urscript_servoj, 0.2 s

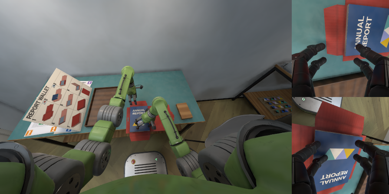R joints -18 -41 68 78 71 -128 -34, 345 -3 54, -10 41 -91, -22 88 42, 75, tips 19 -50 147, 18 40 147, -18 39 147, -18 -39 147. L joints -14 23 45 29 61 -140 69, 553 56 70, -23 -6 -97, -97 1 23, 66, tips 19 41 147, 18 -41 146, -18 -41 146, -18 41 146. Torso joints 690. Base. Head -5 55. Camera 105 -6 746, 57 -5 -82, -9 -100 0
servoj([-0.3114, -0.7117, 1.1866, 1.3667, 1.2426, -2.2387, -0.5989]) # right
rq_move(104) # right
set_thumb([0.019, -0.050, 0.147]) # right
set_index([0.018, 0.040, 0.147]) # right
set_middle([-0.018, 0.039, 0.147]) # right
set_ring([-0.018, -0.039, 0.147]) # right
servoj([-0.2380, 0.4060, 0.7876, 0.5033, 1.0583, -2.4485, 1.2032]) # left
rq_move(122) # left
set_thumb([0.019, 0.041, 0.147]) # left
set_index([0.018, -0.041, 0.146]) # left
set_middle([-0.018, -0.041, 0.146]) # left
set_ring([-0.018, 0.041, 0.146]) # left
set_torso([0.690])
set_base([0.000, 0.000, 0.0000])
set_head([-0.0878, 0.9591])

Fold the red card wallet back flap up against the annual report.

servoj([-0.3134, -0.6944, 1.1489, 1.3623, 1.2162, -2.2010, -0.6309]) # right
rq_move(143) # right
set_thumb([0.019, -0.040, 0.147]) # right
set_index([0.018, 0.028, 0.147]) # right
set_middle([-0.018, 0.027, 0.147]) # right
set_ring([-0.018, -0.027, 0.147]) # right
servoj([-0.3153, 0.6054, 0.5840, 0.4169, 0.9575, -2.3463, 1.1889]) # left
set_head([-0.0895, 0.9590])
